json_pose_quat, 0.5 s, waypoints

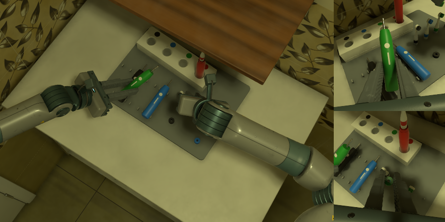R 695 -212 967, 55 14 -82, -10 -97 -23, 17. L 752 -28 910, 40 -71 -58, -88 -48 -2, 26. Base. Camera 234 -137 2109, 34 0 -94, -1 -100 0
{"right": {"position": [0.695, -0.212, 0.967], "rotation": [0.096, -0.951, 0.082, -0.284], "gripper": 0.017}, "left": {"position": [0.752, -0.028, 0.910], "rotation": [0.225, 0.761, -0.457, 0.401], "gripper": 0.026}, "base": [0.000, 0.000, 0.000]}

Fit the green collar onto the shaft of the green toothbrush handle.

{"right": {"position": [0.666, -0.189, 1.005], "rotation": [0.194, -0.920, -0.085, -0.330], "gripper": 0.000}, "left": {"position": [0.721, -0.060, 0.922], "rotation": [0.313, 0.609, -0.530, 0.500], "gripper": 0.000}}
